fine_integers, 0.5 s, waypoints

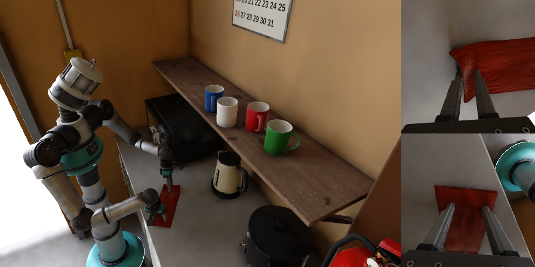R 381 -24 17, -2 26 -97, -99 -12 -1, 49. L 356 178 15, 9 -9 -99, 14 -98 10, 19. Camera 790 -709 1055, -23 79 -57, 96 29 0
38099,-2363,1682,-22033,19558,2728,4948,35605,17819,1475,30339,2281,1319,1852

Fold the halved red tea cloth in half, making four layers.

38116,-2365,1541,-22028,19557,2710,4951,35676,17070,1232,30266,2268,1382,781
